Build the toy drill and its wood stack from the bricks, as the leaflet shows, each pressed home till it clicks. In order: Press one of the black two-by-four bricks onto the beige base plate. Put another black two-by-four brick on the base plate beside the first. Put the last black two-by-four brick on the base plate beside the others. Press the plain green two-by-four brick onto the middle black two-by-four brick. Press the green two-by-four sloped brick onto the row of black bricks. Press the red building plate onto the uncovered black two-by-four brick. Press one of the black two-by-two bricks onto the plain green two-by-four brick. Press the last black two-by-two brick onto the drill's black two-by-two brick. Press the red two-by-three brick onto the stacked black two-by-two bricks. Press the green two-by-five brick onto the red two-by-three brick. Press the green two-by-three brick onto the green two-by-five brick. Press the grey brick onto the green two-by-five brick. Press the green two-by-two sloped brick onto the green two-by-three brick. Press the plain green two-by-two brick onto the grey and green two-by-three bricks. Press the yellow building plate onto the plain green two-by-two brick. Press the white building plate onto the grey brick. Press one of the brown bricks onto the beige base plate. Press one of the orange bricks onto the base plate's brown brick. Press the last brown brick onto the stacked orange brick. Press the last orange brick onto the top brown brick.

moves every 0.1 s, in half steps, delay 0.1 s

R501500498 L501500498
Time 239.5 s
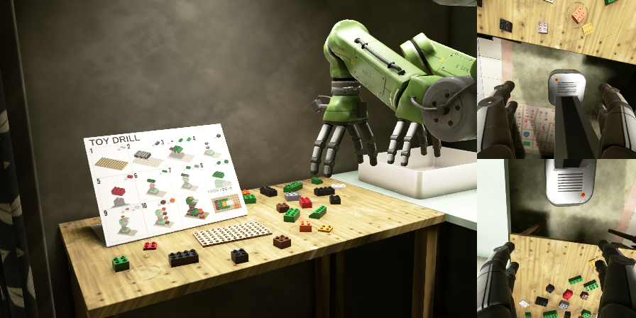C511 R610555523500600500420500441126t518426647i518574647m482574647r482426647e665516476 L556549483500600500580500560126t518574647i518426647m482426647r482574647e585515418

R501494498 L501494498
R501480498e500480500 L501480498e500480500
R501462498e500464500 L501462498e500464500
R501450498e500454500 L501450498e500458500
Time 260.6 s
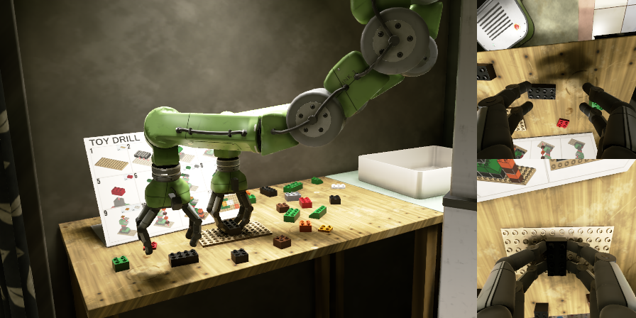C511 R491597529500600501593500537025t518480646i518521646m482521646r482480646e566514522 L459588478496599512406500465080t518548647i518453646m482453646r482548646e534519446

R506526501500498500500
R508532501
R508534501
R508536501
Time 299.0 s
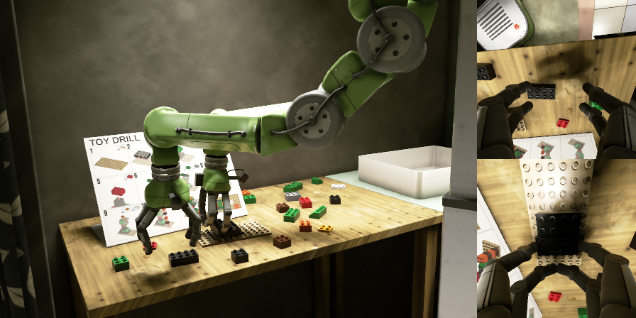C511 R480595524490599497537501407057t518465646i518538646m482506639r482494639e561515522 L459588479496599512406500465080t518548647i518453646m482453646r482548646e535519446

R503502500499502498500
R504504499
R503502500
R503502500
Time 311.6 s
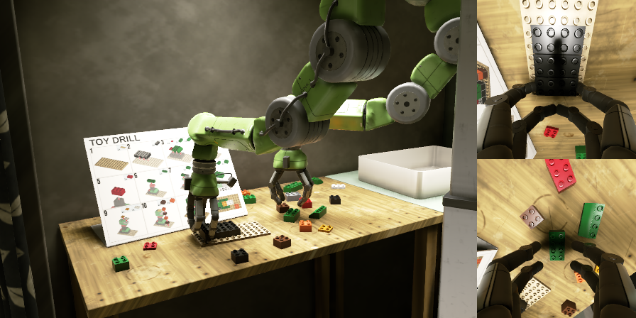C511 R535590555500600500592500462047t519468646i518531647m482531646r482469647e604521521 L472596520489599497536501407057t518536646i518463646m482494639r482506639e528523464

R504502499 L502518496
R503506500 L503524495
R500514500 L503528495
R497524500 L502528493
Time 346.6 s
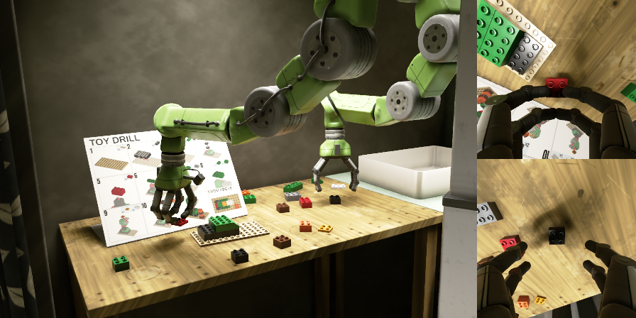C511 R573590584499599488600500493090t519447647i518553647m482553647r482447647e607520522 L456590518493600503454500411016t518516631i518483631m482494629r482506629e519518466

L539492504502430499500
L539494504502434499500
L534496504500440500500
L530504502499448498500
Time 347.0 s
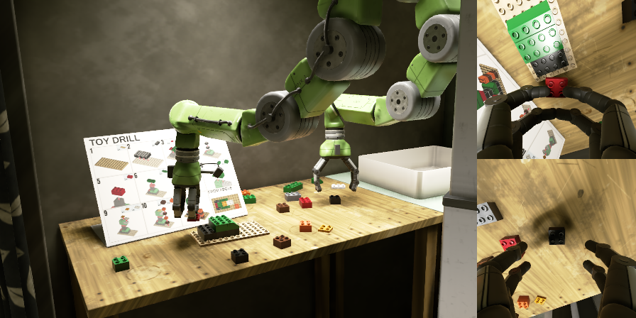C511 R573590584499599488600500493090t519447647i518553647m482553647r482447647e607520522 L464588519492600501497500400016t518516631i518483631m482494629r482506629e524520465

L524516501500458497500
L517526502502472499500
L510528500500486500500
L503520497500494500500t500495497i500506497m500505498r500495498
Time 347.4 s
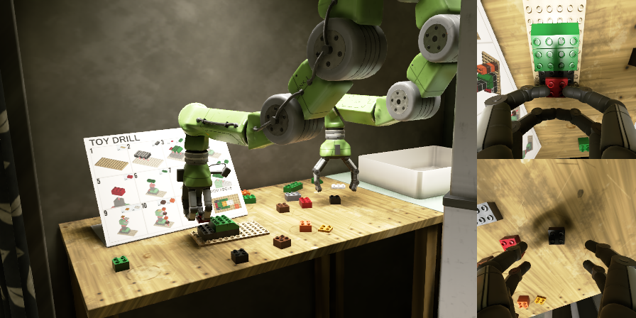C511 R573590584499599488600500493090t519447647i518553647m482553647r482447647e607520522 L469590520494600498532500405016t518516631i518483631m482494629r482506629e526521465

L500510497t500497498i500504498m500503499r500498499
hold
L502498499
hold
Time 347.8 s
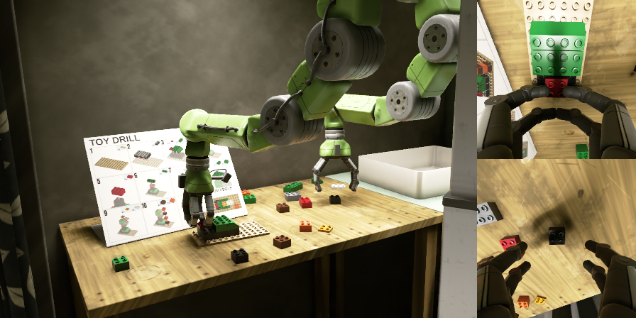C511 R573590584499599488600500493090t519447647i518553647m482553647r482447647e607520522 L470594520494600497536500407017t518515631i518483631m482494630r482506630e526522465

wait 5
Rt500508500i500495500m500496500r500505500 L503500500
Rt500513500i500489500m500490500r500510500 L506502501
Rt500512500i500488500m500489500r500511500 L507504499498498501500
Ri500488500m500489500r500511500 L507504499
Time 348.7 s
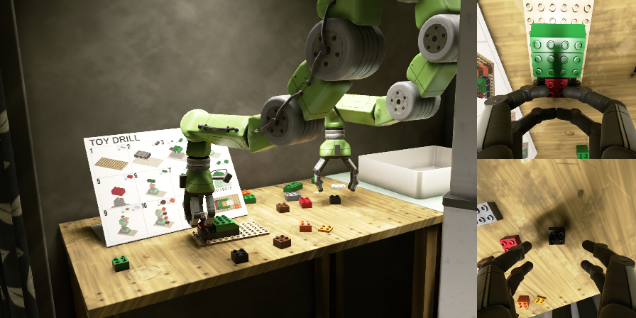C511 R573590584499599488600500493074t519456647i518546647m482547647r482454647e607520522 L471595520494600497536500407017t518515631i518483631m482494630r482506630e526522465

Rt500503500i500488500m500489500r500512500 L504502499
Rt500502500i500495500m500490500r500510500 L502502499
Rt500504500i500495500m500495500r500505500
Rt500505500i500497500m500496500r500503500 L502502499
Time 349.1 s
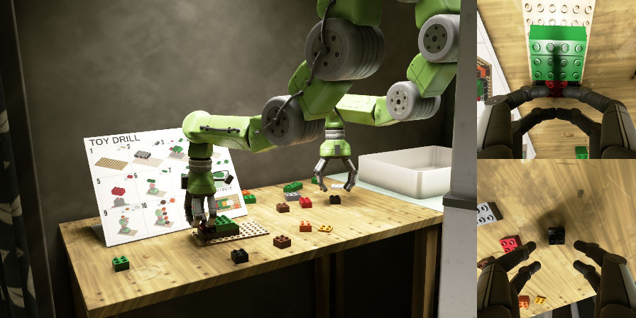C511 R573590584499599488600500493058t519461647i518535647m482535647r482466647e607520522 L471595520493600497537499407017t518515631i518483631m482494630r482506630e526522465

Rt500505500 L502502499
Rt500503499i500496499m500495499r500505499 L502504499
Rt500508498i500488497m500488497r500512497 L500504497
Rt500502500i500499500m500500499r500499500 L500506497t500496498r500496498
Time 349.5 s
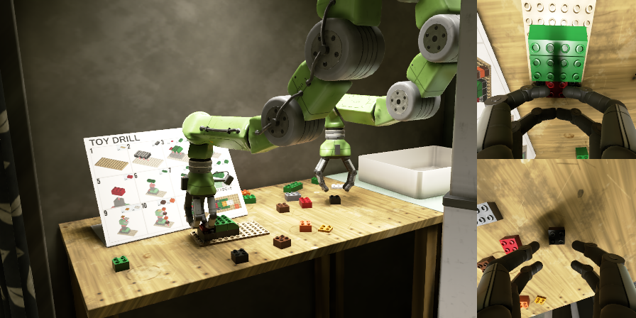C511 R573590584499599488600500493048t519467646i518531646m482531647r482470646e607520522 L471596520493600497537500407017t518516630i518483630m482494630r482506630e526522465

Ri500503501m500504501r500496501 L500512497i500505498m500504498
Rm500506501 L502518496t500495498i500506498m500505497r500495497
R502500499t500499500 L502522496i500507498m500506497r500494497
Rm500501500 L503522495t500494498i500508498
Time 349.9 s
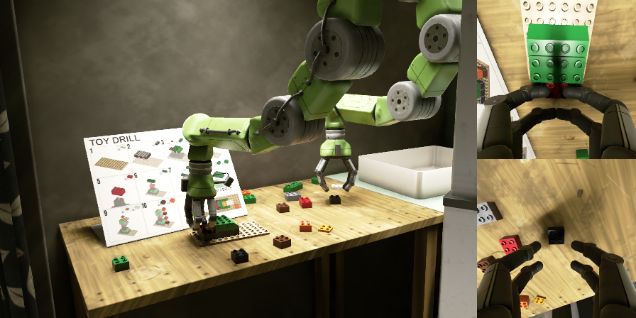C511 R574590584499599488600500493047t519469647i518531647m482531647r482468647e607520522 L471597521493600497537500407017t518516630i518483629m482494630r482506630e526522465

L503524495498500501500t500493498m500507496r500493496
L503524495i500509497
R499506498
R499514498 L503522495
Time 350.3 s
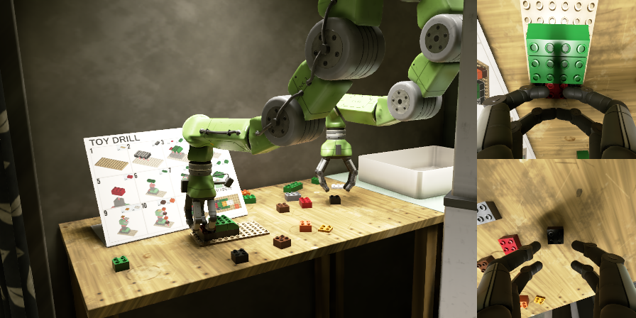C511 R574590584499599488600500493048t519468646i518532647m482532646r482468647e607520522 L471598521493600498537501407017t518516628i518483629m482494630r482506630e525522466

R498524501 L503512495
R498532501 L502502496
R498530501 L502500499
R500522497
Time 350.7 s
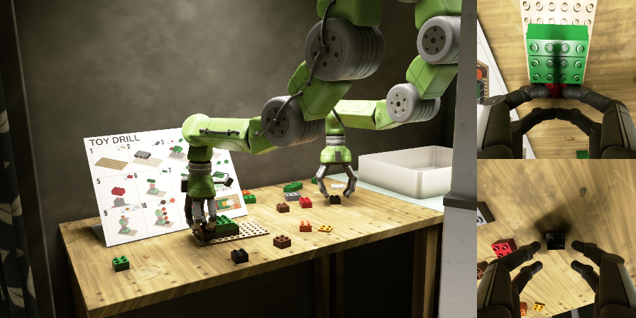C511 R574596584499599488600500493048t519468646i518532647m482532646r482468647e607521523 L471597521494600497537500407017t518515630i518482630m482494630r482506630e526522465

R500514497 L502502496
R502508499
R502502499
hold
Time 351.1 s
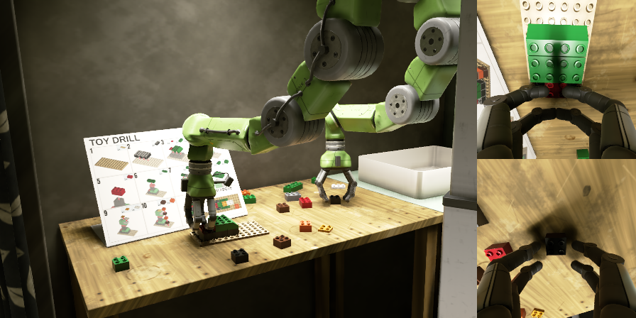C511 R574599584499599488600500493048t519468646i518532647m482532646r482468647e606522523 L471597521493600497537500407017t518515630i518482630m482494630r482506630e526522465

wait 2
Rt500505500i500494500m500495500r500506500 L502500496t500497499i500505498m500504498r500496498
Rt500511500i500489500m500489500r500512500 L502498499500500500500t500501500i500501500m500501500r500499500
Rt500512500i500488500m500488500r500512500 L500498500i500499500m500499500r500501500
Rt500512500i500488500m500488500r500513500 Lt500502500i500498500m500498500r500502500
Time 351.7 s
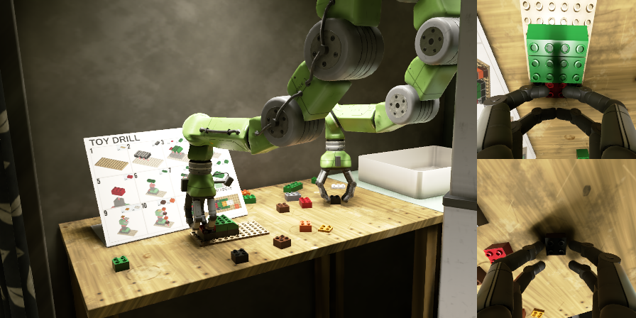C511 R574599584499599488600500493033t519476647i518525647m482525647r482475647e606522523 L471597521493600497537500407017t518515630i518482630m482494630r482506630e526522465

Rt500506500i500495500m500488500r500512500 L500498497t500503500i500497500m500498500r500502500
Rt500505498i500492497m500495498r500506497 Lt500504500i500495500m500494500r500506500
Rt500514493i500477490m500484492r500516491 Lt500508500i500491500m500485500r500515500
Rt500523489i500465482m500475485r500525484 Lt500505500i500493500
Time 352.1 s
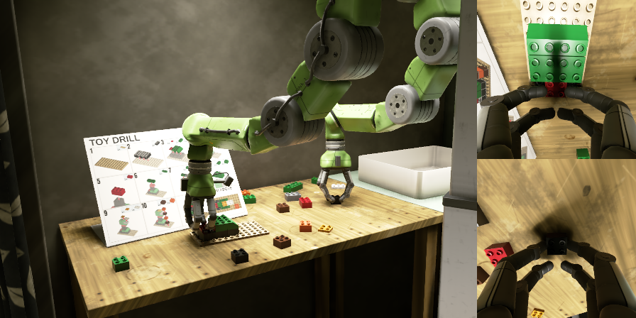C511 R574599584499599488600500493028t519479647i518523648m482514646r482487646e606522523 L471597521493600497537500407023t518518630i518480630m482491630r482509630e526522465

Rt500525488i500464482m500476486r500524486 Li500497500
Rt500526488i500463481m500480489 Li500501500
Ri500463482m500481490r500519490 Li500503500
Li500503500
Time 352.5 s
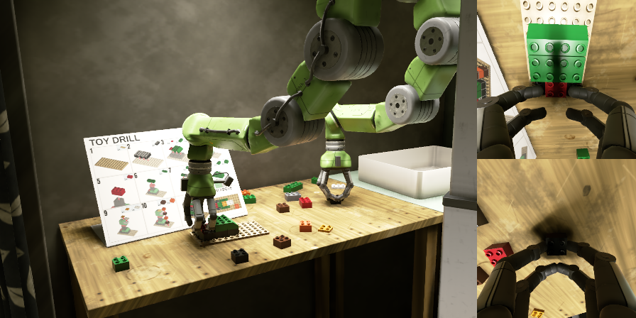C511 R574599584499599488600500493025t519480646i518521646m482506641r482496640e606522523 L471597521493600497537500407033t518524630i518474630m482477630r482523630e526522465

L502496499
R500488497 L502490499
R496476495 L503480495
R481462489500498500500 L509466485
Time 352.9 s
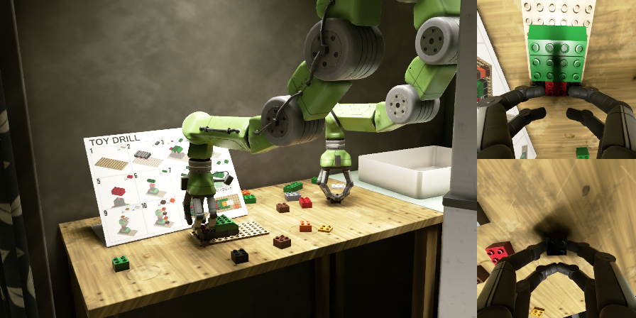C511 R574598584499599488600500493025t519480646i518521646m482506642r482496641e607522523 L471596521493600497537500407031t518523630i518477630m482477630r482523630e526522465

R462454479500496500500 L516460472
R438458465500492500500 L529472451500500503500
R420472454498490501500 L540486429
R412486448498490501500 L549494417498502501500
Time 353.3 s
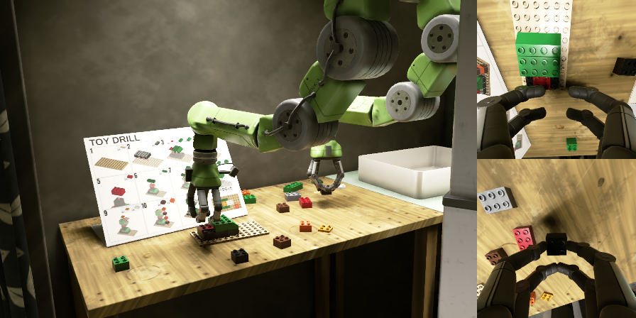C511 R563589579500599488600500498025t519480646i518521646m482506642r482496641e606520522 L476589513492600497537501407031t518523630i518477630m482477630r482523630e531523459

R408492446498488501500 L551496413498502501500
R408494443500488500500 L551496413497500503500
R410494439500486500500 L551496413497500503500
R413492437498486501500 L547498421
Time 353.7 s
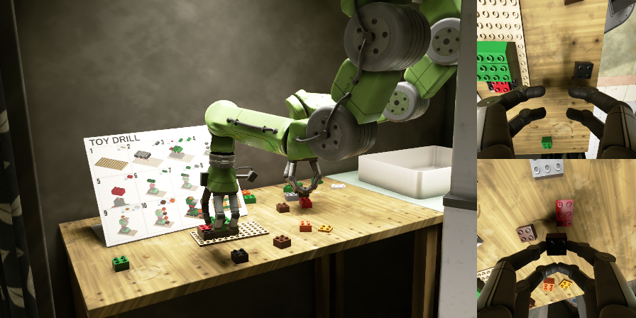C511 R544587567502599488600499506025t519480646i518521646m482506642r482496641e602520524 L486588495490599497536500407031t518523630i518477630m482477630r482523630e545525444

R416490434498486504500 L542498430498500501500
R416488434500486503500 L533498442
R417488436498484501500 L526498456498500501500
R414488435498484501500 L520500471
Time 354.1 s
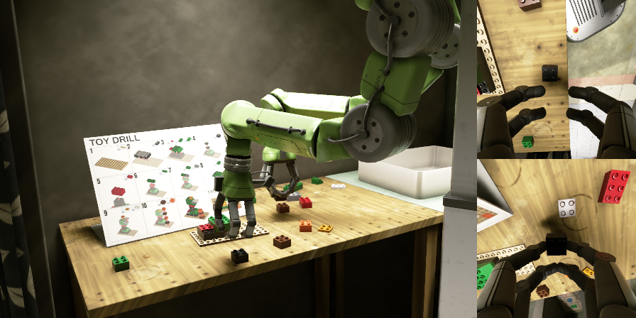C511 R525585554502599489598499517025t519480646i518521646m482506642r482496641e594520526 L494587481489599496536501407031t518523630i518477630m482477630r482523630e557524432

R414490435498486501500 L512500483
R414488438498488501500 L505500491
R416486437500488503500
R416484434500488503500 Le500484497
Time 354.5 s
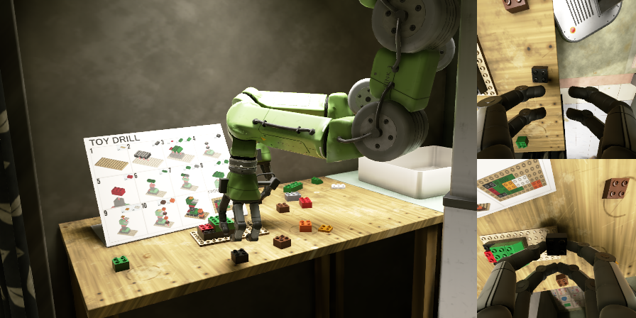C511 R509583542504599489596499526025t519480646i518521646m482506642r482496641e581517527 L496587478489599496536500407031t518523630i518477630m482477630r482523630e561523429

R422484435498490501500
R428488440498492501500
R436494446500492503500
R452506456500494503500
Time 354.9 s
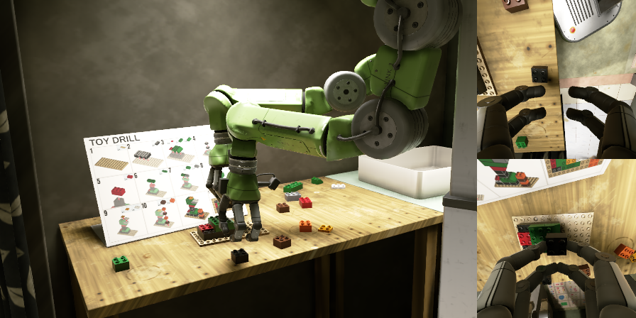C511 R492580528505599489594499534025t519480646i518521646m482506642r482496641e565512525 L496587478489599496536500407031t518523630i518477630m482477630r482523630e561522429

R469518471
R486522486498498501500
R496516495
R503508500
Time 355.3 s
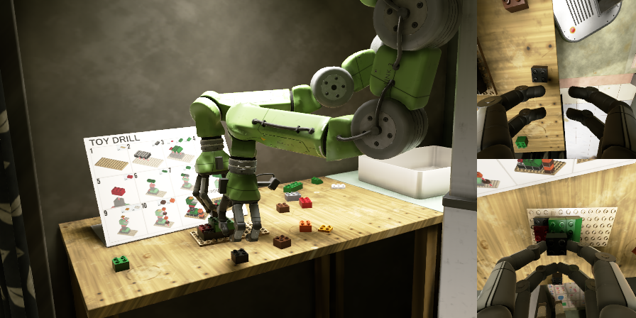C511 R484584521505599489593500537025t519480646i518521646m482506642r482496641e557509523 L496587478489599496536500407031t518523630i518477630m482477630r482523630e561522429

hold
hold
hold
hold
hold
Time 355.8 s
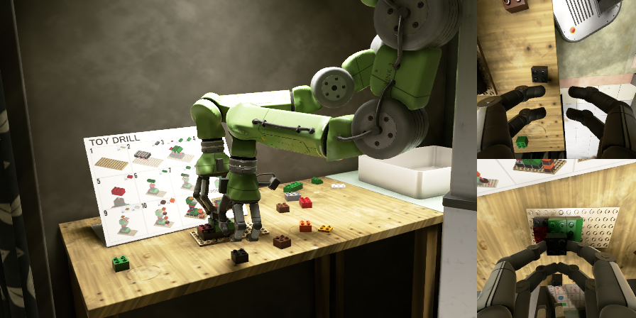C511 R484585521504599488593500537025t519480646i518521646m482506642r482496641e557510523 L496587478489599496536500407031t518523630i518477630m482477630r482523630e561522429

hold
L503500503
hold
L503498500
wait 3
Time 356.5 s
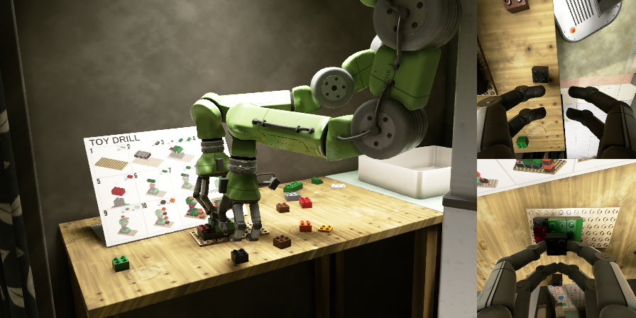C511 R484585521504599488593500537025t519480646i518521646m482506642r482496641e557510523 L496587478489599496536500407031t518523630i518477630m482477630r482523630e561522429

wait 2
R503500503
R504502505
R505504503
R504504502
R504504502
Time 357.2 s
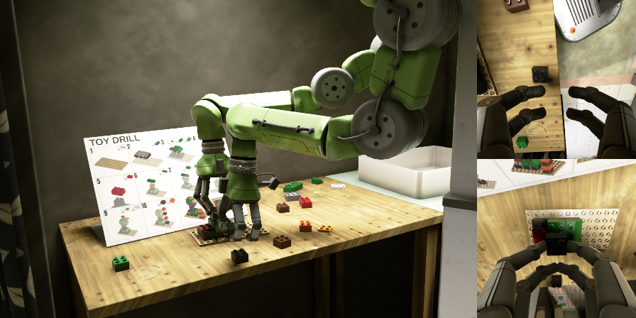C511 R484586522504599488593500537025t519480646i518521646m482506642r482496641e557510523 L496587478489599496536500407031t518523630i518477630m482477630r482523630e561522429

hold
R503504500
hold
R503502500
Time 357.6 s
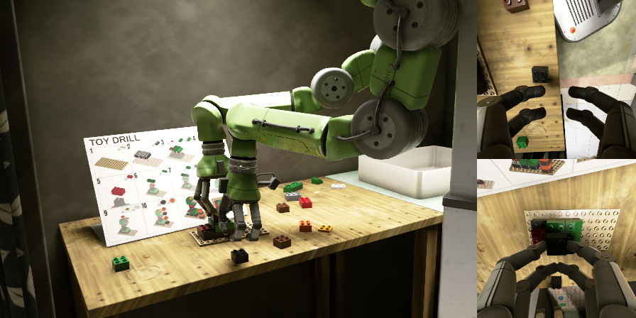C511 R484586522504599488593500537025t519480646i518521646m482506642r482496641e557510523 L496587478489599496536500407031t518523630i518477630m482477630r482523630e561522429

R503502500
R503504500
R503506500
R503512500
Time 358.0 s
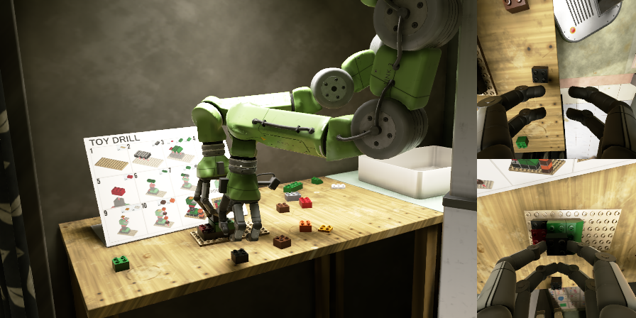C511 R484587522504599489593500537025t519480646i518521646m482506642r482496641e557510523 L496587478489599496536500407031t518523630i518477630m482477630r482523630e561522429

R504516499
R506522501
R506524501
R506524501
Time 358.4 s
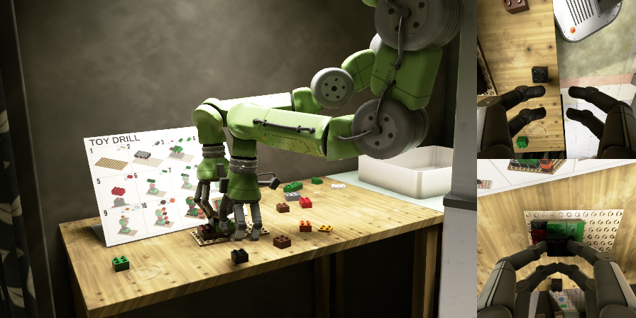C511 R484588522504599489593501537025t519481646i518521646m482506642r482496641e557510523 L496587478489599496536500407031t518523630i518477630m482477630r482523630e561522429

R508524501
R508524501499500498500
R507522502
R506512501
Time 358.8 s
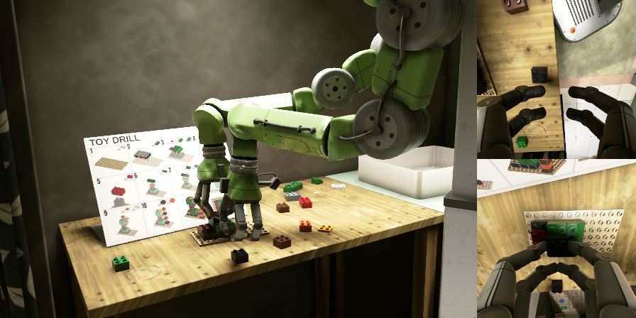C511 R484588522503599490593501537025t518481645i518522646m482506642r482496641e557510523 L496587478489599496536500407031t518523630i518477630m482477630r482523630e561522429

R506502501
R504502502
R504502502
hold
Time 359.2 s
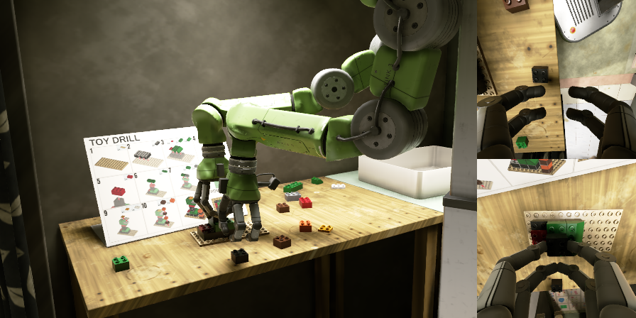C511 R484588522504599489593500537025t519481646i518521646m482506642r482496641e557511523 L496587478489599496536500407031t518523630i518477630m482477630r482523630e561522429

hold
R503500500500500500500t500513495i500480493m500490495r500510495
R501498502t500501500i500499500m500499500r500501500
Rt500499500i500501500m500501500r500499500
R501498502t500499500i500501500m500501500r500499500
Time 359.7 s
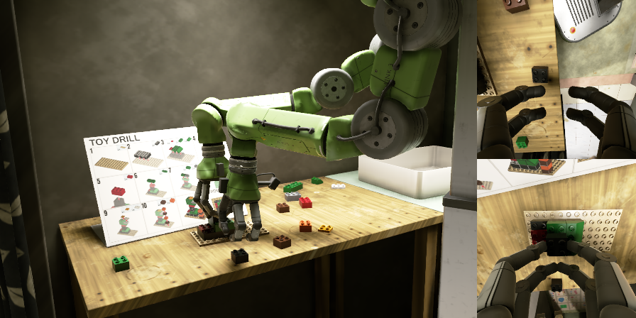C511 R484588522504599489593500537027t519480646i518522646m482507642r482495642e557510523 L496587478489599496536500407031t518523630i518477630m482477630r482523630e561522429

Rt500499500i500501500m500501500r500498500
Rt500498500i500502500m500502500r500498500
Rt500491500i500508500m500515502r500484503
Rt500488500i500510500m500520503r500479504
Rt500492500i500507500m500518503r500480504
